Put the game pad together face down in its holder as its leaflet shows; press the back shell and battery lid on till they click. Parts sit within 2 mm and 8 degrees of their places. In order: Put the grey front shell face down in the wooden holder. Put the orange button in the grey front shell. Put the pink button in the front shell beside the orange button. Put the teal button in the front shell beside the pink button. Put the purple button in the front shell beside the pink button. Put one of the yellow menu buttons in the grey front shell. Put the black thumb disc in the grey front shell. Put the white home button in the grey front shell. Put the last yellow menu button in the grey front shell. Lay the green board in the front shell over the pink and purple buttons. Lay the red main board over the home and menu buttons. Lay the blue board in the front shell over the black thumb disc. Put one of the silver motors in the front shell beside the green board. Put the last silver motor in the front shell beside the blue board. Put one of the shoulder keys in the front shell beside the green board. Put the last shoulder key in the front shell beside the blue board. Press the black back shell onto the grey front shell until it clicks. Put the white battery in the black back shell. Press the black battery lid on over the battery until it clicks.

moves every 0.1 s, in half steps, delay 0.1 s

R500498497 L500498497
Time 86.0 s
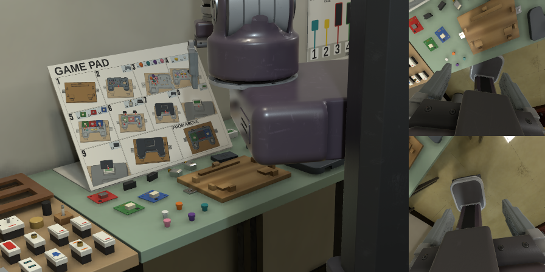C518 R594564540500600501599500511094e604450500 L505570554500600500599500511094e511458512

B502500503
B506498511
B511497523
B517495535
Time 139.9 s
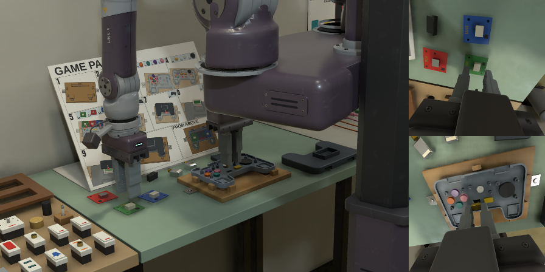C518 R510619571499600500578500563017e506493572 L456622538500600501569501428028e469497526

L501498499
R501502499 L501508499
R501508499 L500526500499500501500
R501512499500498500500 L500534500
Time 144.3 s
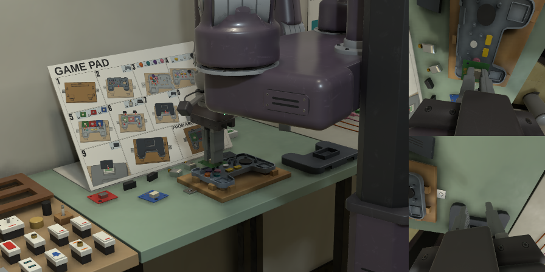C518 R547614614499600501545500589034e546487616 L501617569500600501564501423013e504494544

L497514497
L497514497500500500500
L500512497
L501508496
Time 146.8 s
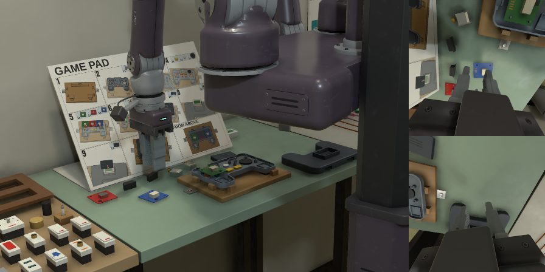C518 R547614614499600501545500589034e546487617 L465616560501600500564500423028e479495537

L393518470
L420522477500502503500
L449522485
L475514491
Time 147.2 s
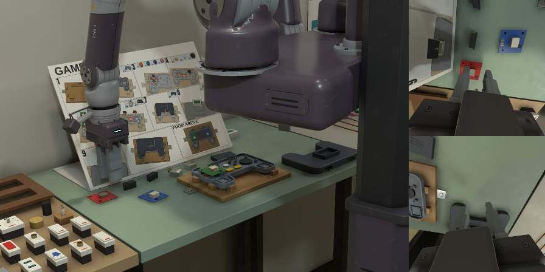C518 R547614614499600501545500589034e546487617 L443620554501600500563500422028e465501532

hold
hold
hold
L499518499
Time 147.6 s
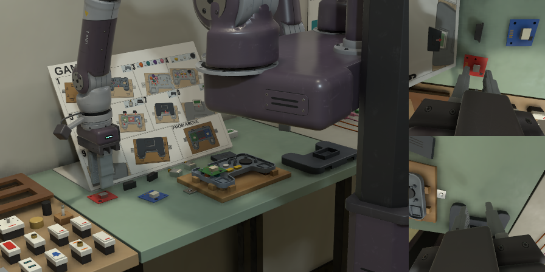C518 R547614614499600501545500589034e546487617 L440622553500600500563500422028e464503531

L499536499
L500534500
L501522499
hold
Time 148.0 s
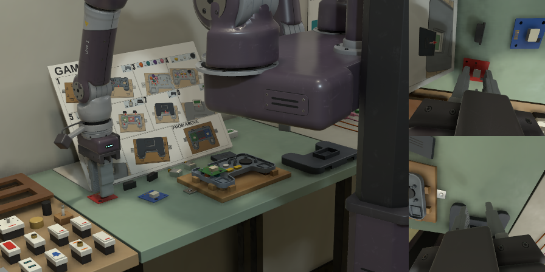C518 R547614614499600501545500589034e546487617 L440628554500600500563500422028e463509532

L501502496501500501480
hold
hold
hold
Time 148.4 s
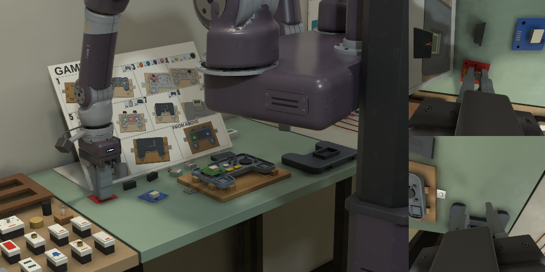C518 R547614614499600501545500589034e546487617 L440629554499600500563501422013e463510532

L500496500
L500488500500500500504
L506476500
L524462505
L549456514
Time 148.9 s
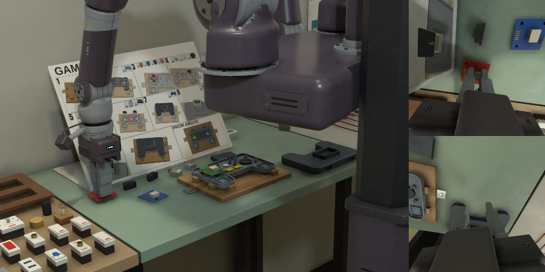C518 R547614614500600501545500589034e546487617 L440627554499600500563501422013e463507532

L577462525
L603474532
L613484536e573480530
L615488536e576488530
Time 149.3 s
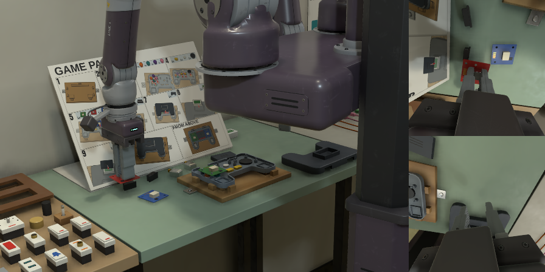C518 R547614614500600501545500589034e546487617 L455620559498600500563501422013e473499536

L617490535e576488527
L615488536
L615490536
L614490535
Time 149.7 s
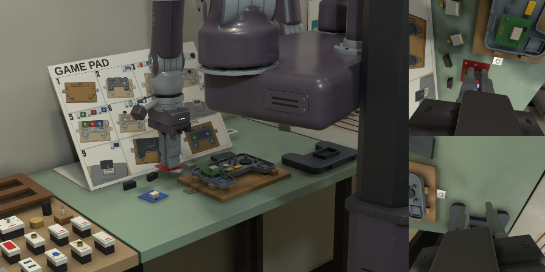C518 R547614614500600501545500589034e546487617 L480617567498600500563501422013e490496542

L613492533
L606494532500498497500
L582504524
L553512515
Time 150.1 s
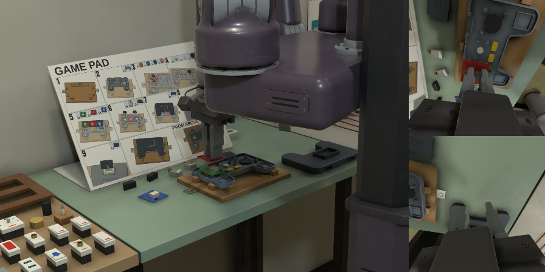C518 R547614614499600501545500589034e546487616 L503616575499600500563501423013e506495546

L525510506
hold
hold
hold
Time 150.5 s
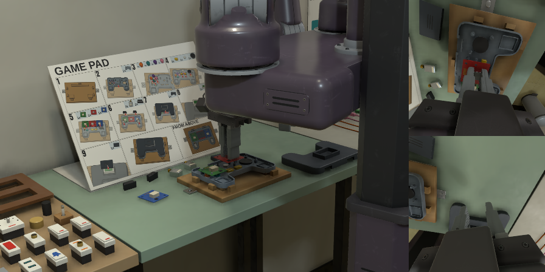C518 R547614614499600501545500589034e546487616 L510618577500600500564500423013e511497547

hold
hold
L501506499
L501512496501502501500
L501514496
